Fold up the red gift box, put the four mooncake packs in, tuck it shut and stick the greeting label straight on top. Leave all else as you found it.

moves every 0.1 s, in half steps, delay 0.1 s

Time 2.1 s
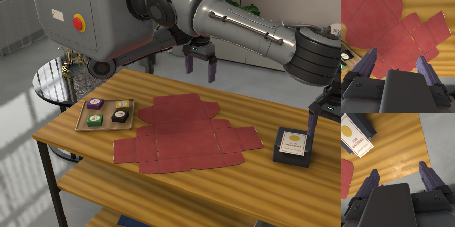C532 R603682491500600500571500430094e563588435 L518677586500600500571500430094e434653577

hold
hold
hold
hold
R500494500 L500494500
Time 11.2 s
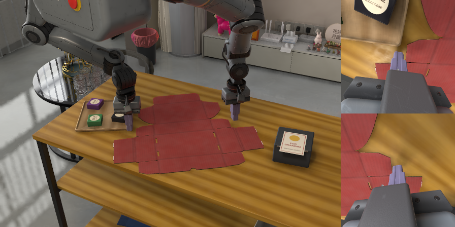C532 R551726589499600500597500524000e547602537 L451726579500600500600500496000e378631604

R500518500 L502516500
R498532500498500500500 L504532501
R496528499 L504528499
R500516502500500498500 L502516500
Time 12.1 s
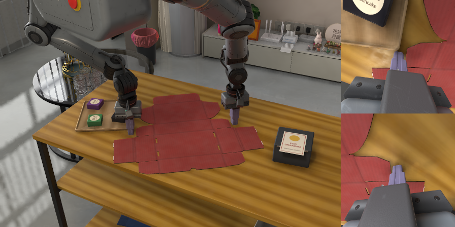C532 R551731589500600500597500524000e541607539 L452731579500600500600500496000e380632604

R480494497516500502500 L522494501516500500500
R491486493528500504500 L514486498528500502500
R493488465522504505500 L513486482520504501500
R492496440508508503500e553486441 L510492469508508499500
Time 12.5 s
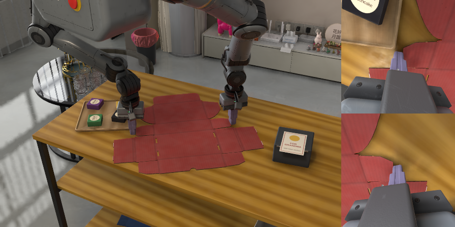C532 R549729588500599511597497523000e551604531 L454730579498599511600503496000e383633604

R492500430502510502500e542486447 L509498467502512498500
R496500425501512504500 L510498471501514496500
R499500423499514504500 L513498480499516496500
R498502425499518504500 L516498490498520498500
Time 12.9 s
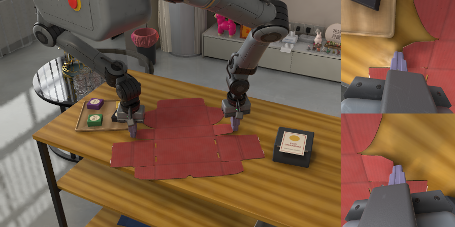C532 R550729574501599515599497515000e562601518 L455729573499599515599503488000e387634606

R496502427500522502500 L518498501500524498500
R497500423500524502500e522494443 L523498509500526498500
R498500425499526504500 L528498514498528498500
R502500428499526504500 L538498517498530498500e529496520
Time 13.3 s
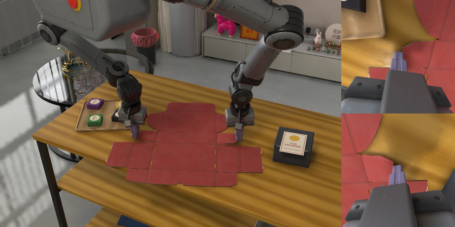C532 R551729558504599515600496498000e567600504 L457729572501599515596503471000e391633608

R508500430500526502500 L548498517498530498500e538500515
R515500433500526502500 L561498515498528498500e543502508
R528500441500522502500 L571496510498524498500e551506499
R533500452501518504500 L572496504498518498500
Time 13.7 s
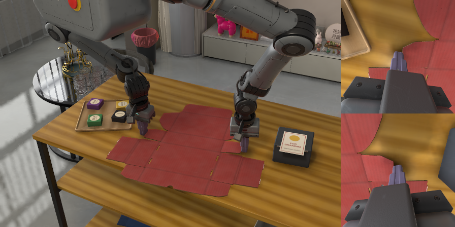C532 R555729542507599513597496477000e570599491 L466729576504599514587503451000e398633611

R520498473501510504500 L551496499498512498500
R503498492
L506498499
hold
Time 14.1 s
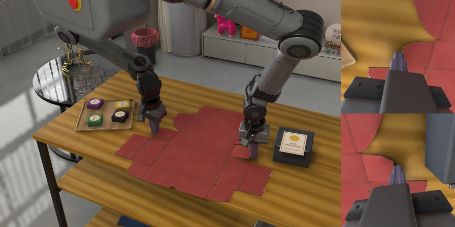C532 R561729535507599513595497468000e571598485 L475729577505599513583503444000e405634609

hold
R506500503500506502500 L530498518498508498500
R516500502500514502500 L553498538498516498500
R522498503502518500500 L566496548500518498500
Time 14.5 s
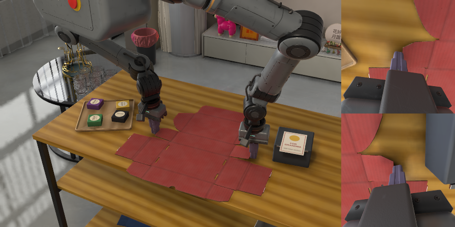C532 R561729535507599512594497466000e571598485 L476729579505599513581503442000e406634610

R520498505502518502500 L564496545498518498500e548488517
R513498506502516502500 L562496545498520498500e550486521
R511498510502516502500 L562496549498520498500e546486519
R505500511502518502500 L558498548498520498500e544484516
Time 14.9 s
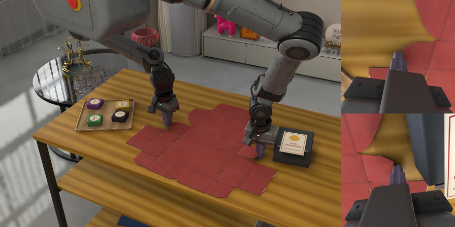C532 R567729534510599511588497453000e571598484 L489729590507599513573503431000e416632613

R500500512502520502500 L554498550498520498500e542480516
R494498517502520502500 L551496554498520498500e540478518
R489498523502518502500 L547496555498522498500
R484498528502518500500 L542498558498522498500
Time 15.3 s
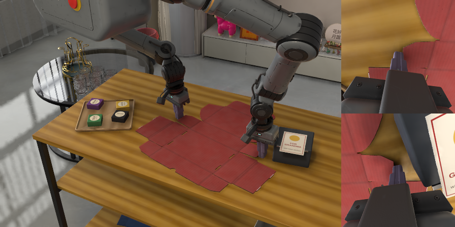C532 R568729535511599509580497440000e570599484 L500729602509599511562503422000e425628617

R481498534502518500500 L536498562498520498500
R478500545502514502500 L527498564498516498500
R478500556502510502500e491512539 L521498566498512498500
R483498566e489510549 L509498564498508498500
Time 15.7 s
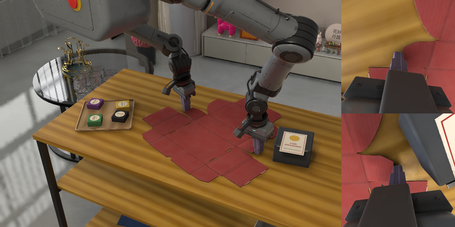C532 R566729541512599508572496430000e569602488 L507729617511599509551503414000e432624620

R491496576e486510555 L500498561498502498500
R497498580502494502500e484508558 L493498553500496498500
R503498581504488501500e483506562 L485498546500492500500
R504498583504486501500 L482498540498488500500
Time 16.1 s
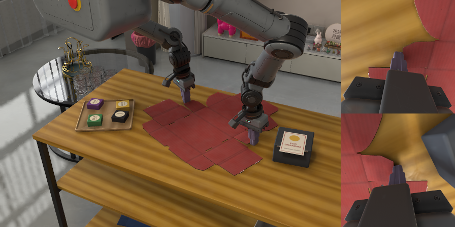C532 R565729555512599507571497430000e566604500 L507729631511599510550503413000e434621623

R507496580504486499500 L483498534501486496500
R500490555514490490500 L492492517510492485500
R492484525521496481500 L502486498517496478500
R486480510518512488500 L506484483509486481500
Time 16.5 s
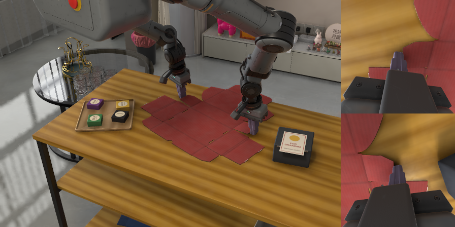C532 R567728569516598512576496436000e563605509 L503728640514598515557504418000e427620626

R482478512516526504500 L509480479496476485500e473504502
R484476516518526515500 L513478480484476484500e475502505
R481476518523518521500 L515478480477482479500e469502506
R479474523525508524500 L519476476473490476500
